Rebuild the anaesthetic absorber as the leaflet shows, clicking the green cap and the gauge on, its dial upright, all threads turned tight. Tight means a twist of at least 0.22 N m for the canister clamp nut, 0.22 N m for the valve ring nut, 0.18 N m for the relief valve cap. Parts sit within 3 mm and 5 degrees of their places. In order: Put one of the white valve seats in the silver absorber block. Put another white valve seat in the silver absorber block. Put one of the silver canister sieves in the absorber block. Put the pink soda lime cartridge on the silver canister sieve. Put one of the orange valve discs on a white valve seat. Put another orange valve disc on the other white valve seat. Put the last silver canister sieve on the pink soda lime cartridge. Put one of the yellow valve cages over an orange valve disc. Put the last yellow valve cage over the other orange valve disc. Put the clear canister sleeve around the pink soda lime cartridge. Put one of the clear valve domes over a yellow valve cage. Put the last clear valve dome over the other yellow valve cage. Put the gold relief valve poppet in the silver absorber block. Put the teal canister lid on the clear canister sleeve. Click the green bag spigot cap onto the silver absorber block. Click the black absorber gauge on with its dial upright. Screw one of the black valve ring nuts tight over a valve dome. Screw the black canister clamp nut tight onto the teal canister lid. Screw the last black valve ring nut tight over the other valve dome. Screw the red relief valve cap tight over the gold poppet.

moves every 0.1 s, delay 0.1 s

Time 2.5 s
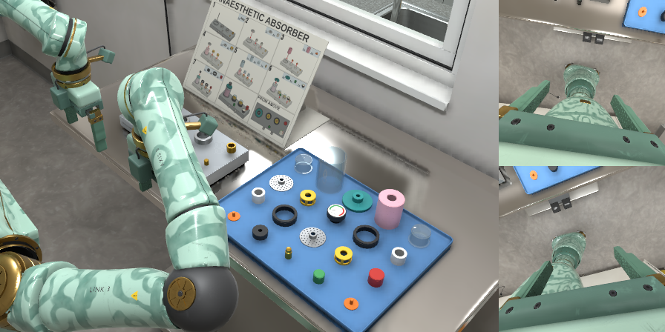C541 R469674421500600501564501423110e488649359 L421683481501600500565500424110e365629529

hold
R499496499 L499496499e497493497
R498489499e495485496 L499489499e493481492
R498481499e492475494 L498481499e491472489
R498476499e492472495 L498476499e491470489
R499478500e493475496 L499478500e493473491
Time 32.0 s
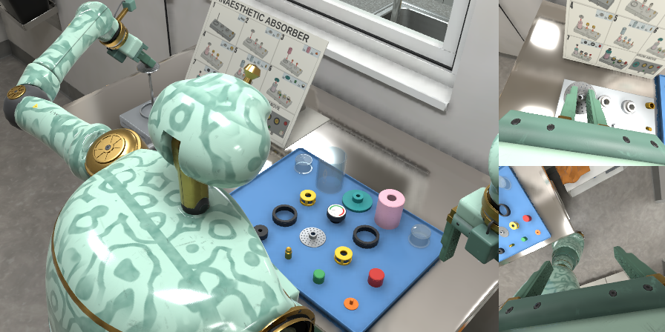C541 R582662372500600501555501416110e584634306 L438700582545578544571499429017e391672490

L500505499
L500505500
L499504500
hold
L500500499
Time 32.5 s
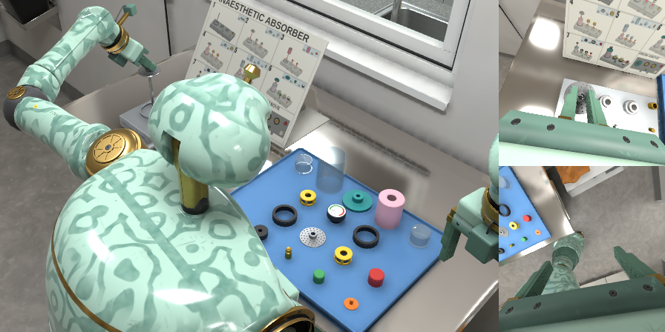C541 R582662372500600501555501416110e584634306 L438703582545578544571499429017e391672489

hold
hold
L500506500
L499515500
L499525500
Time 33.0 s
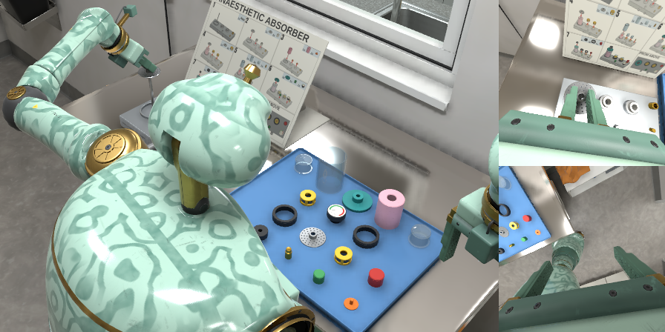C541 R582662372500600501555501416110e584634306 L438705582545578544571499429017e391673489

L500533499
L500537499e500507499
L499537499e501508500
L499534500e502506501
L500529499e502505501
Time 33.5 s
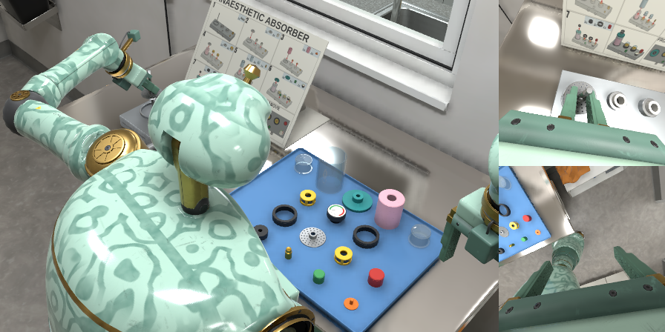C541 R582662372500600501555501416110e584634306 L438724582545578544571499429017e391676489

L500523499
L500518499
L500512499
L500506500
L500502500
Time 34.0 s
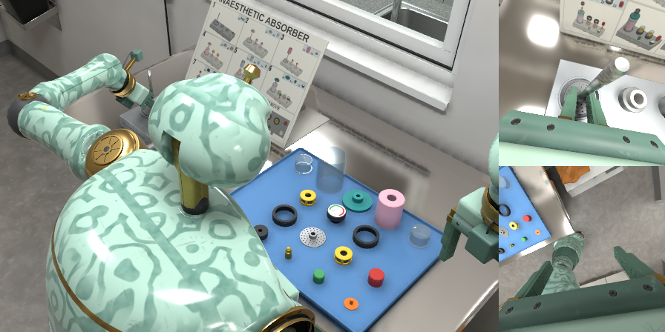C541 R582662372500600501555501416110e584634306 L438735582545578544571499429017e392677490

hold
hold
L499501500500500500515
hold
hold
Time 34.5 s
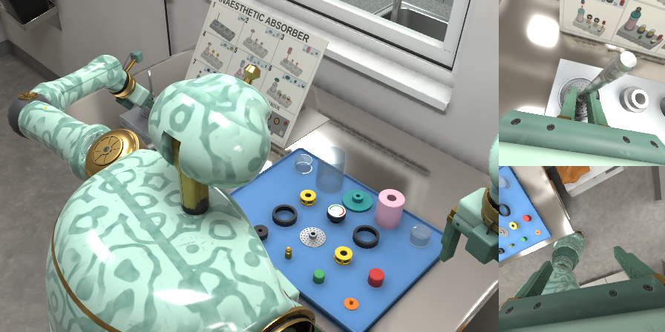C541 R582662372500600501555501416110e584634306 L438735582545578544571499430032e392677490

hold
L500498498
L495490494
L490479490
L489465489
L491453491e490496488
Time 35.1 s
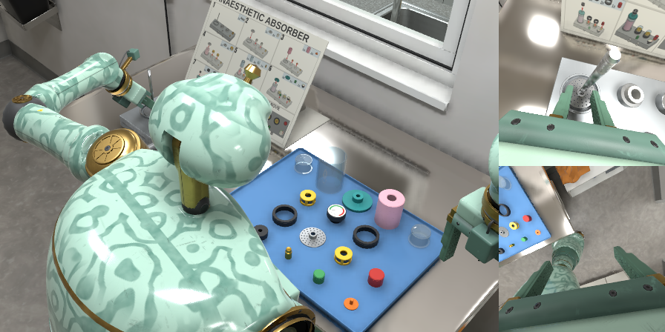C541 R582662372500600501555501416110e584634306 L435729579545578544571500430032e388676485

L496448495e495494495
L503447497499500500540e499490501
L515453491498500502540e502489506
L527462484497500503533
L538475478496500504500
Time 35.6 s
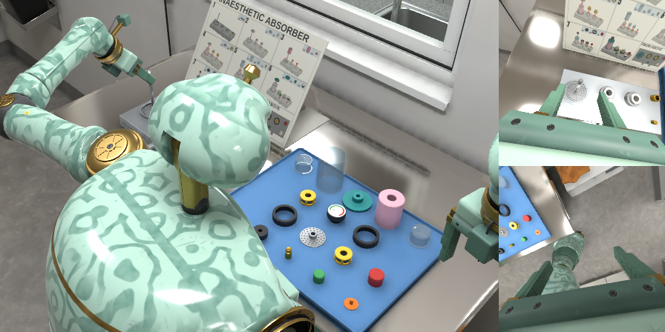C541 R582662372500600501555501416110e584634306 L438702574543579543571500430076e387672484

L544487473495501504500
L547496472495501504500
L547502472496500504500e511495514
L547506471496500504500e514497516
L547507471495501504500
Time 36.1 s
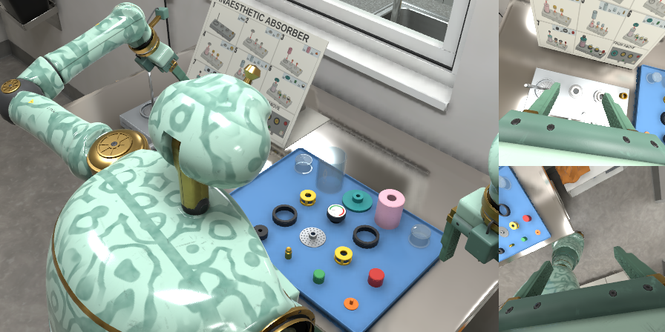C541 R582662372500600501555501416110e584634306 L462698560536585537571500430075e392667491

L546508471495501504500
L546507471495501504500
L546507472496500503500
L546508472496500503500
L545507471496501504500
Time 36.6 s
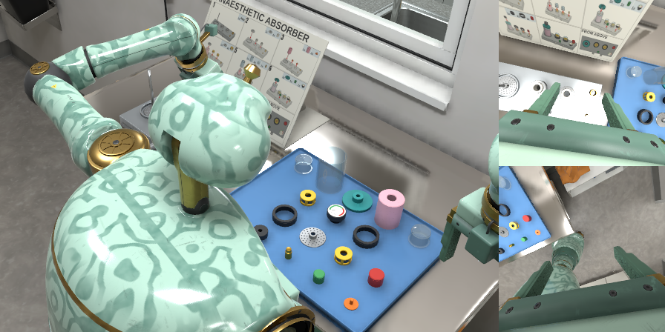C541 R582662372500600501555501416110e584634306 L488703544530591529571499430075e406664503

L546507471495501504500
L546507472495500504500
L546507472496500504500e548495519
L545507471496500504500
L545506471496500504500
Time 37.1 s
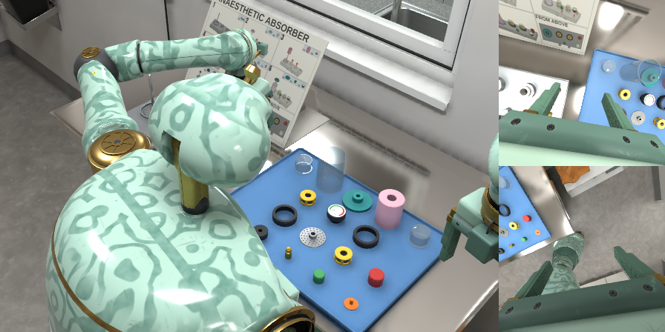C541 R582662372500600501555501416110e584635306 L513707528522595522571499429075e431662514

L545507472496500504500
L545508472496501503500
L545507471496501503500
L545507471496500504500
L546507471496500504500
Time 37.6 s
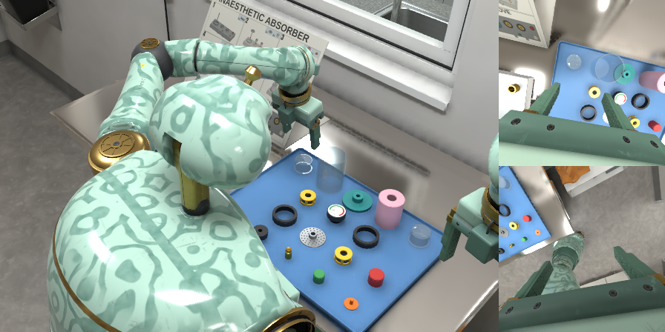C541 R582662372500600501555501416110e584635306 L538711512514598514571500429075e462660515

L546507471496500503500
L545507472496500503500
L545507472496501503500
L545508472496501503500
L545510473496500503500
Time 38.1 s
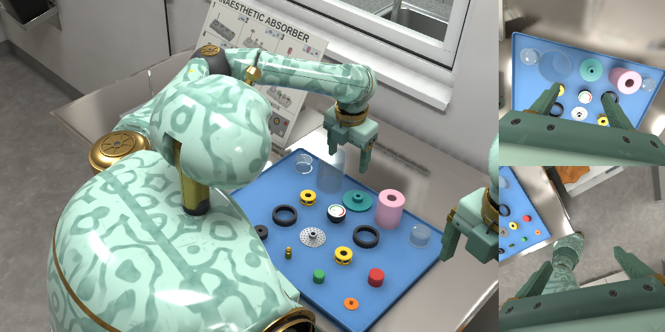C541 R582662372500600501555501416110e584635306 L564715496506600506571500429075e491661503

L542512474496500503500
L537514477497500502500
L525514485498500501500
L513512493
L505506498
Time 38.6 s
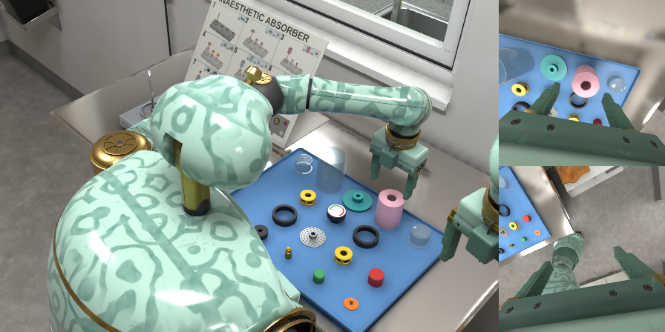C541 R582662372500600501555501416110e584635306 L582723484500600500571500429075e510666487

L501502500
hold
hold
L499509501
L498518501
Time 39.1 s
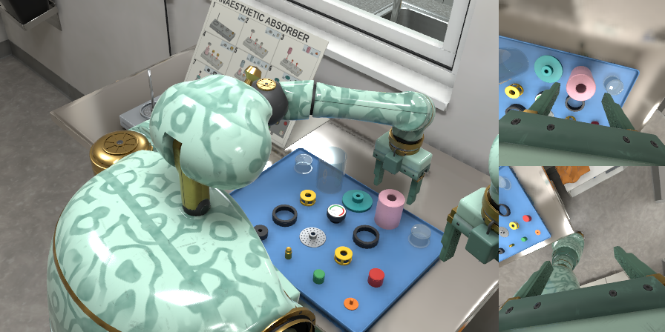C541 R582662372500600501555501416110e584635306 L583724484501600500571499429075e510667487

L499519501
L500516501
L500509499
L499502499
hold
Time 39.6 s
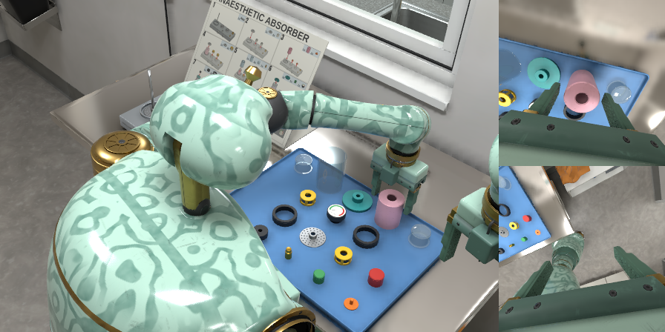C541 R582662372500600501555501416110e584635306 L583732484501600500571499429075e510671487

L499499500500500500469
hold
hold
hold
hold
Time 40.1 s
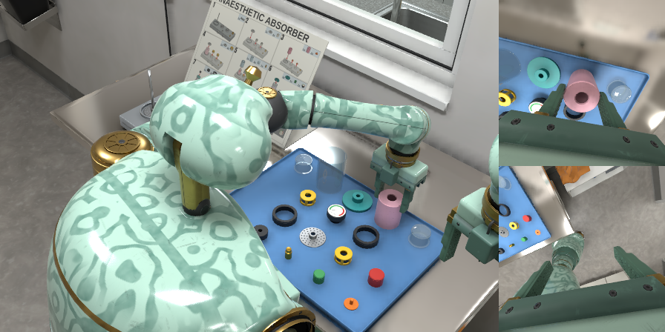C541 R582662372500600501555501416110e584635306 L583732484501600500571499429057e510671487

hold
L499488501
L497476502
L492462505
L486454508
L478454514
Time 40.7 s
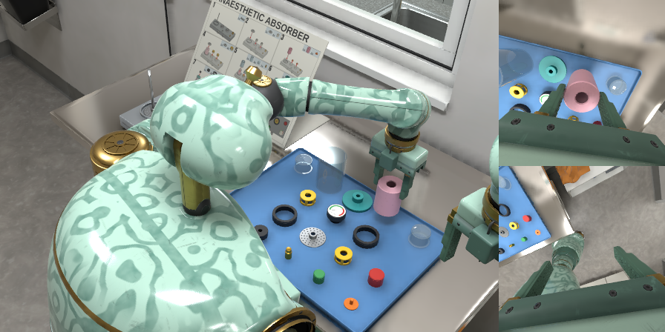C541 R582662372500600501555501416110e584635306 L580717487501600500571499429057e506663491

L471461518
L465468522
L461475525
L458482528
L456486528
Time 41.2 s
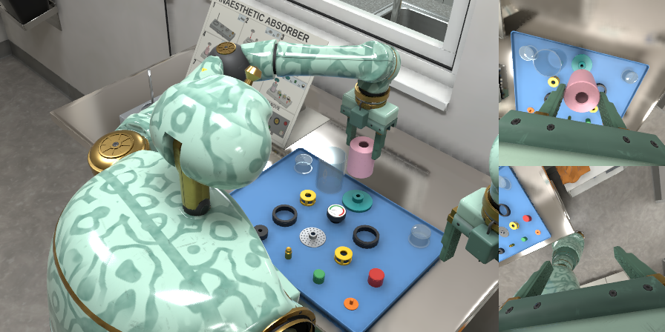C541 R582662372499600501555501416110e584635306 L561702499502600500571499429057e487654505

L455489528
L455491529
L455493529
L455492529
L456492529
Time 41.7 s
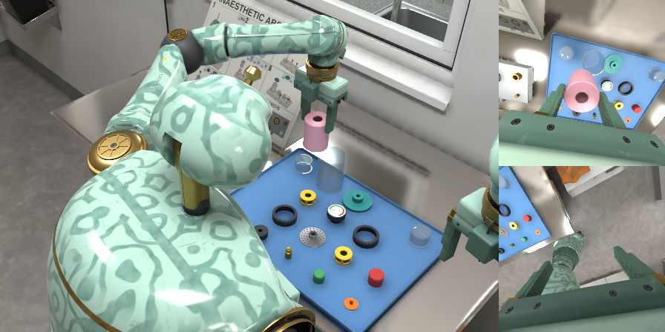C541 R582662372499600501555501416110e584635306 L536697515502600500571499429057e463653514

L455492528
L455492528
L455492529
L456493529
L456493529
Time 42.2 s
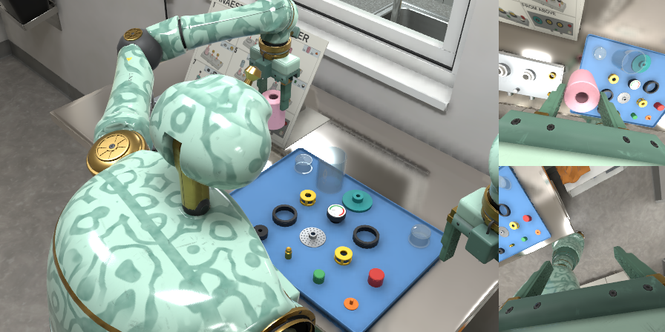C541 R582662372500600501555501416110e584635306 L512693531501600500571499429057e442655515

L455492529
L455492529
L456492528
L456492528
L455492529
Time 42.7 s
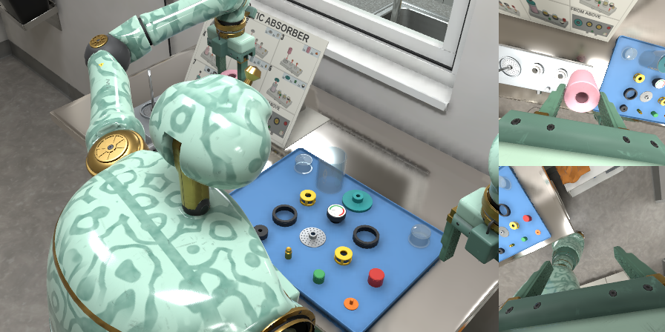C541 R582662372500600501555501416110e584635306 L488689547501600500571499429057e427657512

L455492529
L456492529
L456493529
L455493528
L455493528
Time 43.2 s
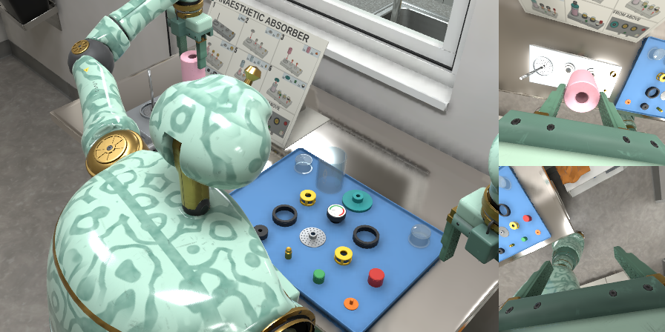C541 R582662372500600501555501416110e584635306 L464686563502600500570499429057e421658510

L456494529
L456495529
L458498527
L462502524
L474506517
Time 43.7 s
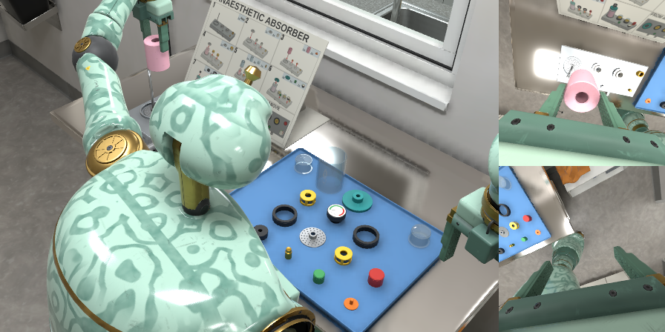C541 R582662372500600501555501416110e584635306 L441685578502600500571498429057e426656511

L486507509
L494504504
hold
hold
hold
hold
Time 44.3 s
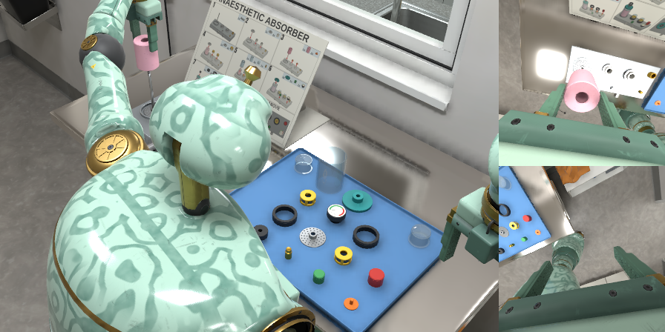C541 R582662372500600501555501416110e584635306 L437687580501600501571499429057e427656512

L500505499
L500512498
L500522499
L500530500
L499533500e488509496
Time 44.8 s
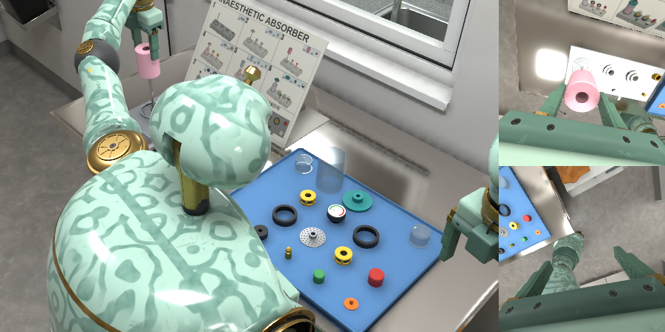C541 R582662372500600501555501416110e584635306 L437697580501600500571500429057e423660511

L499534499
L499534499
L499532500
L500528500
L500524499
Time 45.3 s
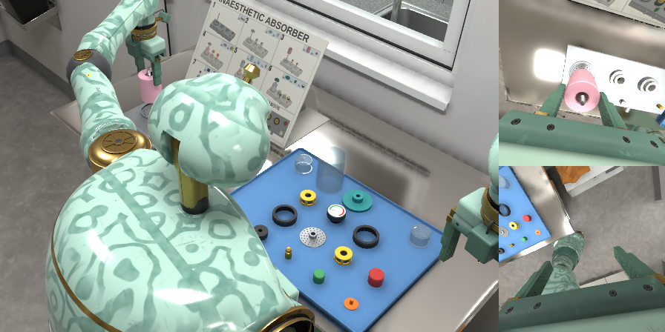C541 R582662372500600501555501416110e584634306 L437715580501600500571499429057e419664510

L500519499
L500514499
L500509500
L500505500
hold
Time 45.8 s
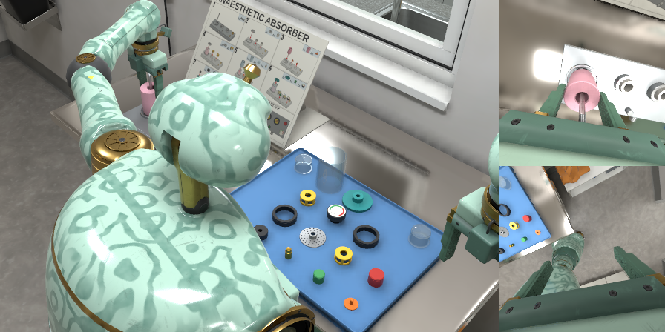C541 R582662372500600501555501416110e584634306 L438723580501600500571499429057e419666510

L500500499
hold
hold
L499500500500500500515
hold
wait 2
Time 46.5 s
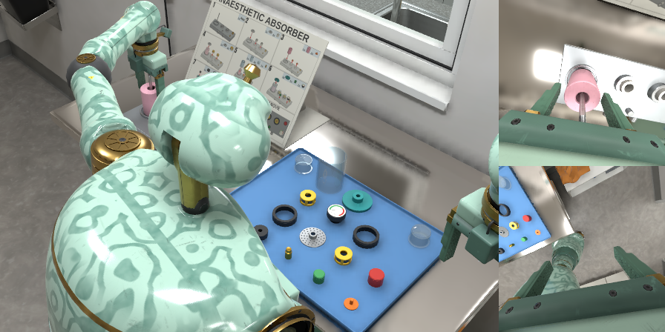C541 R582662372500600501555501416110e584634306 L437723580501600500571499429072e419666510

L500494499
L500483499
L500469500
L500456500
L501450497
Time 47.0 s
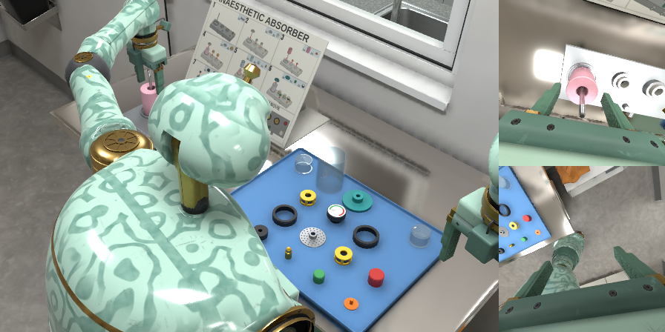C541 R582662372500600501555501416110e584634306 L437713580502600501571499429072e419664510

L504449493
L511459483499500500460
L520475469499500500460
L525492460500500501460
L526505455
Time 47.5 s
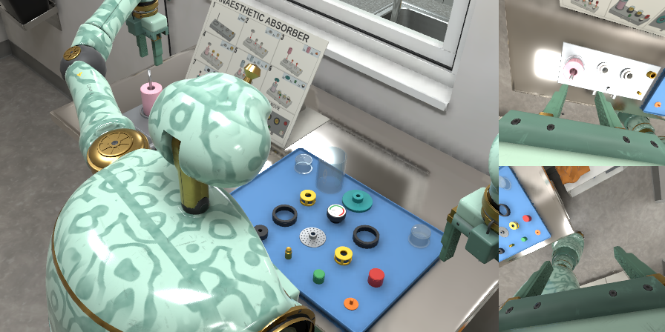C541 R582662372500600501555501416110e584634306 L444693570502600501571500429032e412662506

L527514455
L527518456498500499500
L527519457e486505491
Re500500500 L526520456e491507493
L526521457
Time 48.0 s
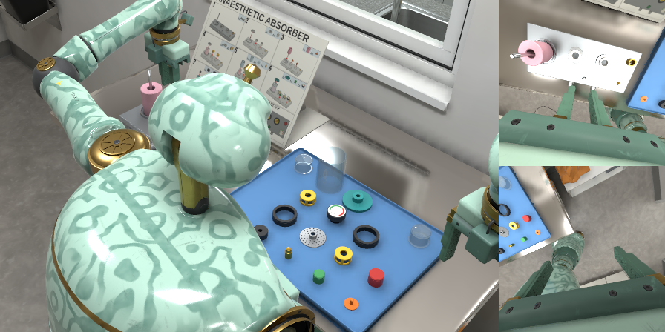C541 R582662372500600501555501416110e584634306 L458701547501600502571501429025e403665500

L527521457
L526521457
L526521456
L526521456
L526521457
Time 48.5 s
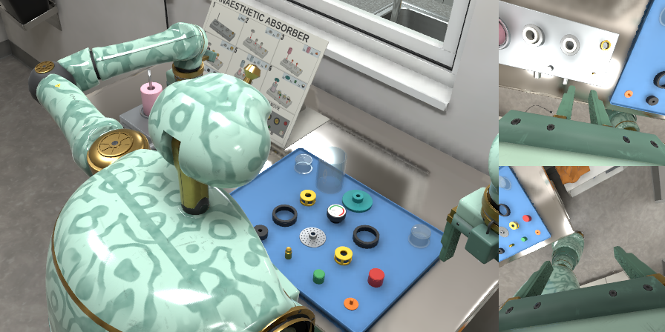C541 R582662372500600501555501416110e584634306 L472712524500600501571501429025e404665501

L526521457
L526522457
L526524457
L525525458
L523527462
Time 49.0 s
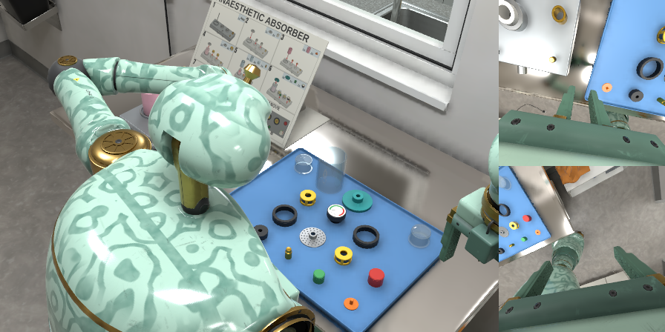C541 R582662372500600501555501416110e584634306 L487725501500600501571500430025e416666508

L520530466e533505513
L515527474
L508520486
L503513493
hold
